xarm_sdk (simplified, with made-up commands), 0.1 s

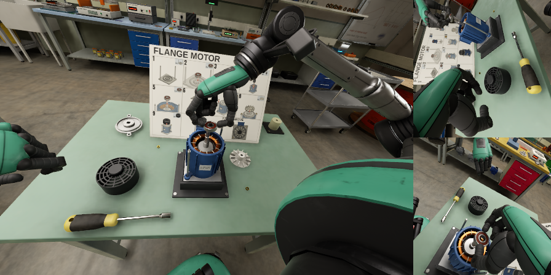R 367 -212 200, -19 11 -98, 50 87 0, 15, tips 17 25 106, 17 66 109, 6 44 67, -10 42 60, -22 41 54. L 441 112 142, 37 -4 -93, 9 100 0, 12, tips 17 -28 106, 18 -66 108, 7 -44 74, -10 -40 66, -21 -39 60. Base. Head -33 32. Camera 177 -49 403, 56 -47 -69, -54 -83 13
right.set_servo_cartesian([367.1, -211.7, 200.0, 179.8, -12.8, 150.2])
right.set_gripper_position(135)
right.move_thumb(17.4, 24.9, 106.5)
right.move_index(17.4, 66.1, 108.6)
right.move_middle(6.0, 44.2, 66.7)
right.move_ring(-9.7, 41.6, 59.6)
right.move_little(-21.8, 40.6, 54.2)
left.set_servo_cartesian([440.7, 111.9, 142.3, -179.9, 22.1, 174.8])
left.set_gripper_position(106)
left.move_thumb(17.5, -27.6, 105.9)
left.move_index(17.6, -65.7, 108.0)
left.move_middle(6.5, -43.6, 74.2)
left.move_ring(-9.8, -40.1, 65.9)
left.move_little(-21.3, -38.7, 59.8)
base.move(0.0, 0.0, 0.0)
head.move(-33.4, 32.4)

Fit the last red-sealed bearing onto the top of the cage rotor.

right.set_servo_cartesian([367.4, -210.1, 198.1, 178.5, -12.3, 150.5])
right.set_gripper_position(100)
right.move_thumb(17.3, 26.3, 105.2)
right.move_index(18.2, 61.3, 106.6)
right.move_middle(6.0, 44.1, 66.7)
right.move_ring(-9.8, 41.6, 59.6)
right.move_little(-21.3, 40.7, 53.6)
left.move_thumb(17.1, -27.1, 106.6)
left.move_index(17.7, -66.3, 107.9)
left.move_middle(6.5, -43.7, 74.2)
left.move_little(-20.6, -38.8, 59.3)
